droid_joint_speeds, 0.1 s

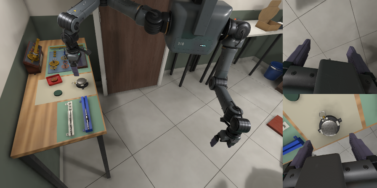R joints 59 121 -78 101 -73 12 161, 160 -687 978, 0 1 -100, -100 -7 0, 94. L joints 14 -1 -5 87 2 -101 4, 510 206 770, 0 0 -100, 0 -100 0, 94. Torso joints 417. Camera 926 -332 1566, -70 5 -71, -1 100 9

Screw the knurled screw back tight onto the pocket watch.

done
